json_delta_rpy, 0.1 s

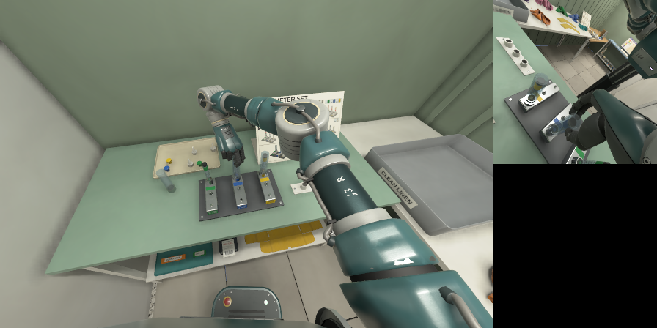R 540 50 1017, -1 0 -100, -85 -53 1, 24, tips 16 28 124, 24 67 125, 6 67 125, -10 42 56, -22 42 51. Base. Camera 132 0 1477, 64 1 -77, 2 -100 0

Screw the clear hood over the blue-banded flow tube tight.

{"arm": {"rotation": {"roll": 0.0, "pitch": 0.3, "yaw": -8.2}, "grip": 0.09}}
